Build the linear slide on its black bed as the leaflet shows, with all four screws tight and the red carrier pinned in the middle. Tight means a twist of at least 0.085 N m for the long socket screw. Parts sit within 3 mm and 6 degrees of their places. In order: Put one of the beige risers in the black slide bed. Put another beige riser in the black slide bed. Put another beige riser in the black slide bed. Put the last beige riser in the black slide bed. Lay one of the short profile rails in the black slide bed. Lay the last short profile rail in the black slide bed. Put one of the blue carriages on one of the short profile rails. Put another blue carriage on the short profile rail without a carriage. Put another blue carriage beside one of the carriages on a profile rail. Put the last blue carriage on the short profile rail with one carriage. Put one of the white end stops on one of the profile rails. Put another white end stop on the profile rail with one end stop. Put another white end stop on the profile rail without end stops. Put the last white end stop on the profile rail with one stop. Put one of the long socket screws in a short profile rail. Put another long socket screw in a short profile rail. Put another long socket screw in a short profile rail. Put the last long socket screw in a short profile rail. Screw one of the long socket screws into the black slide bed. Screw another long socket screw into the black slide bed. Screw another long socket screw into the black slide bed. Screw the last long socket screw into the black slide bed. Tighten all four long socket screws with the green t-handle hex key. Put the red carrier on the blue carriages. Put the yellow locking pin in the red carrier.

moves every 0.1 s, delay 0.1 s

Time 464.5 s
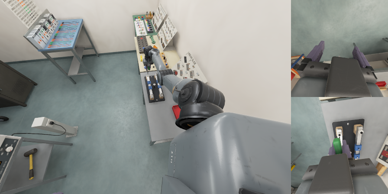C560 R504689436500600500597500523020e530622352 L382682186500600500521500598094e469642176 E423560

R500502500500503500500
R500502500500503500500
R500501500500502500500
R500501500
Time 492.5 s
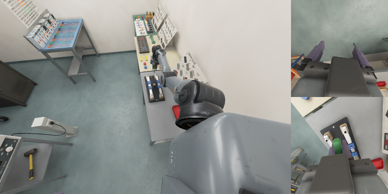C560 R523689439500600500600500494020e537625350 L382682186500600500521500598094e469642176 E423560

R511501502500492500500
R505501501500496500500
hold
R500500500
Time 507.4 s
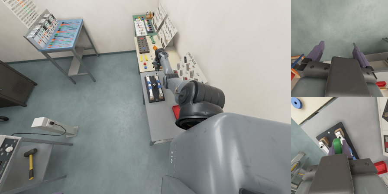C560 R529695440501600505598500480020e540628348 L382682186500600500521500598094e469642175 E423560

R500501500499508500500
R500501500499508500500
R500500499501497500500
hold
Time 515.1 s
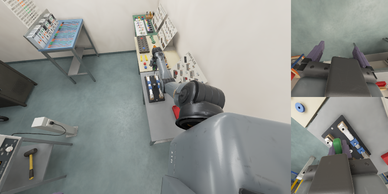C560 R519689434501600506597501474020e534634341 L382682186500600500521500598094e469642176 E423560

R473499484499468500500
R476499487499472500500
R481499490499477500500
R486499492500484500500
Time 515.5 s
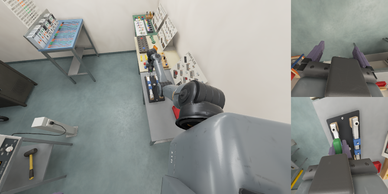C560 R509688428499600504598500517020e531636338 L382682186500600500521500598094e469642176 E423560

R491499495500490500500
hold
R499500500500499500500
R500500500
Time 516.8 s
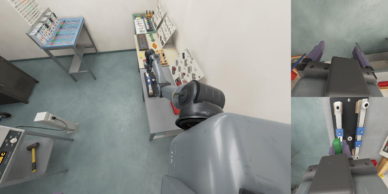C560 R510685425499600504597500526020e533634336 L385679185500600500522500598094e472639174 E423560

B480553500
B482547500
B485539501
B488529501
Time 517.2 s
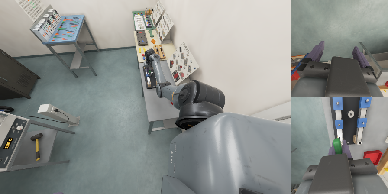C560 R510686429499600504597500525020e533635338 L383680190500600500522500597094e470640177 E423560

B493517500
R500498502
hold
hold
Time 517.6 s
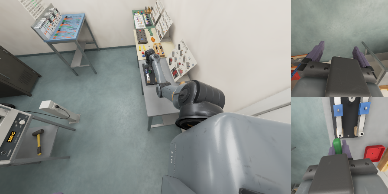C560 R508684430499600504597500526020e532633341 L384678190500600500522500598094e470638180 E423560

hold
hold
hold
hold
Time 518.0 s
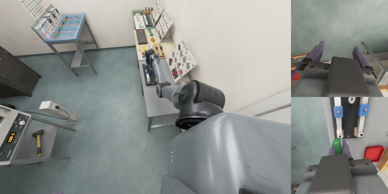C560 R506683431499600504597500525020e528632342 L378677192500600500523500597094e465637181 E423560

R501500498
R502500497
hold
R501500500499501500500
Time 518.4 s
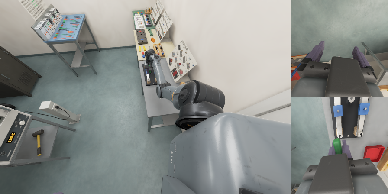C560 R506683430499600504597500525020e528633341 L378677192500600500523500597094e465637181 E423560

hold
R500500500500500500500
R500500500
hold
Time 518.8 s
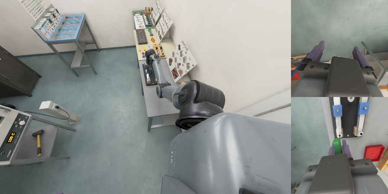C560 R507683430499600504597500524020e528633341 L378677192500600500523500597094e465637181 E423560

hold
hold
hold
R500505500
R500510500
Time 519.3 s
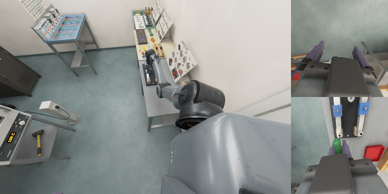C560 R506684430499600504597500524020e528633341 L378677192500600500523500597094e465637181 E423560

R500510499
R500508499
R500506500
R500504501
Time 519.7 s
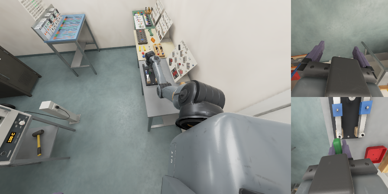C560 R507688430499600504597500524020e529633341 L378677192500600500523500597094e465637181 E423560

hold
R500500500
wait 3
R500501500
R500502500
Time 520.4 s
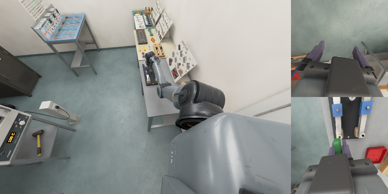C560 R507688430499600504597500524020e529633341 L378677192500600500523500597094e465637181 E423560

hold
R500501500
R500501500
R500502500
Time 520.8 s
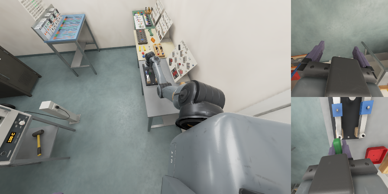C560 R507689430499600504597500524020e529633341 L378677192500600500523500597094e465637181 E423560

hold
R500501500
hold
hold
hold
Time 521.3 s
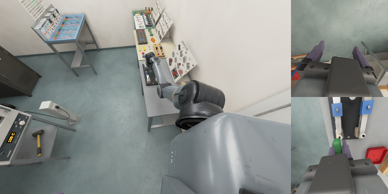C560 R507690430499600504597500524020e529633341 L378677192500600500523500597094e465637181 E423560

R500500501500502500505
R500500501500505500500
R500500500501506500500
R500500500501505500500
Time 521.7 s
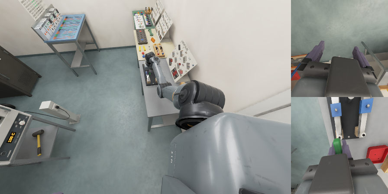C560 R507690430499600504598500519020e529633341 L378677192500600500523500597094e465637181 E423560

R500500500500505500500
R500500500500507500500
R500500500500507500500
R500500500500506500500
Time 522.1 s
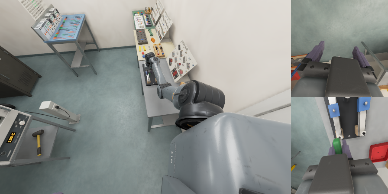C560 R507690430499600504599500511020e529633341 L378677192500600500523500597094e465637181 E423560

R500500500500507500500
R500500500500507500500
R500500500500506500500
R500500500500506500500
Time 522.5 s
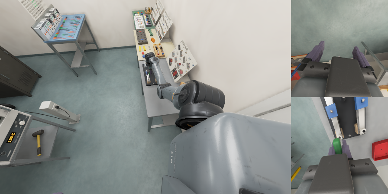C560 R507690430500600504600500503020e529633340 L378677192500600500523500597094e465637181 E423560

hold
hold
R500500500500505500500
R500500500500507500500
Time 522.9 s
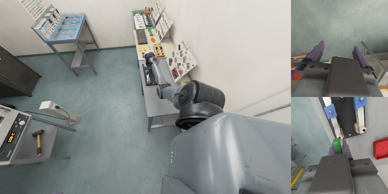C560 R507690430500600504600500498020e529633340 L378677192500600500523500597094e465637181 E423560

R500500500500507500500
R500500500500507500500
R500500500500505500500
hold
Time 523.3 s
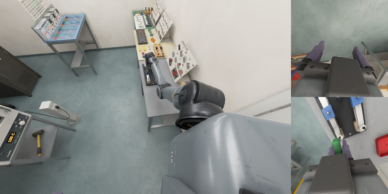C560 R507690430500600504600500490021e529634340 L378677192500600500523500597094e465637181 E423560

hold
R500500500500500500490
R500500500500498500500
R500500500500496500500
R500500500500495500500
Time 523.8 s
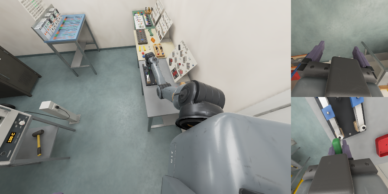C560 R507690430500600504600500493020e529633340 L378677192500600500523500597094e465637181 E423560

hold
hold
hold
hold
R500498501500499500500
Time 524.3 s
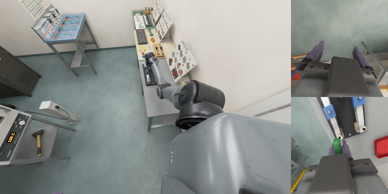C560 R507690430500600504600500496020e529633340 L378677192500600500523500597094e465637181 E423560

R500495501
R500489501
R502484501500501500500
R513482504500504500500
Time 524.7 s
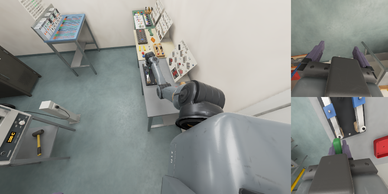C560 R507686430500600504600500497020e529633340 L378677192500600500523500597094e465637181 E423560

R526489504500506500500
R537496503500508500500
R541498505500510500500
R537499506500509500500
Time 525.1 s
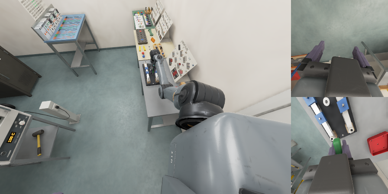C560 R522683432500600504599501484020e533634340 L378677192500600500523500597094e465637181 E423560

R528500505499507499500
R519501503499505499500
R513500502500503500500
R507500501
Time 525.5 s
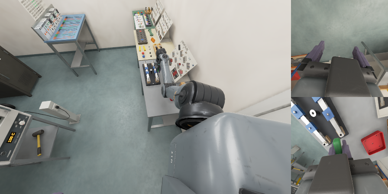C560 R531683433500600503597500476020e537633342 L378677192500600500523500597094e465637181 E423560

hold
hold
hold
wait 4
R499505499
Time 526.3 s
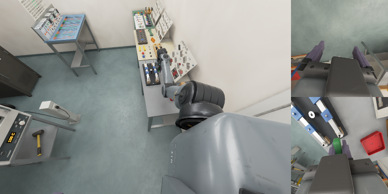C560 R532683433500600503597500476020e537633342 L378677192500600500523500597094e465637181 E423560

R499510499
R500510499
R500508500
R500505500
